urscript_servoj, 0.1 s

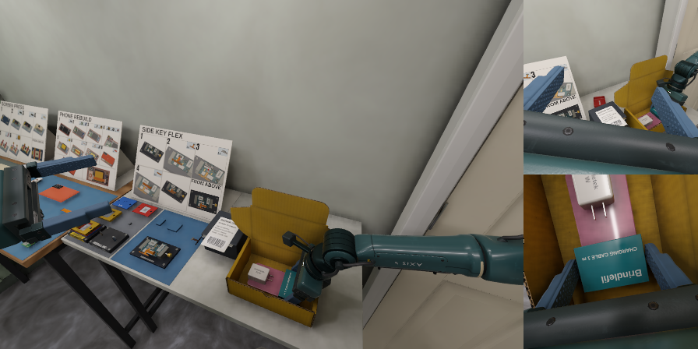R joints 70 42 -101 110 -115 51 5, 410 -79 26, 15 36 -92, 93 -36 1, 82. L joints 14 21 40 127 96 -90 137, 399 280 363, 63 -78 -7, -77 -59 -25, 110. Torso joints 483. Base. Camera 118 0 570, 83 0 -56, 0 -100 0
servoj([1.2234, 0.7303, -1.7569, 1.9195, -2.0155, 0.8851, 0.0918]) # right
rq_move(65) # right
servoj([0.2430, 0.3658, 0.6942, 2.2240, 1.6670, -1.5743, 2.3850]) # left
rq_move(0) # left
set_torso([0.483])
set_base([0.000, 0.000, 0.0000])

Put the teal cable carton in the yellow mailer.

servoj([1.2216, 0.7297, -1.7572, 1.9210, -2.0201, 0.8846, 0.0961]) # right
rq_move(54) # right
set_base([0.000, 0.000, -0.0002])
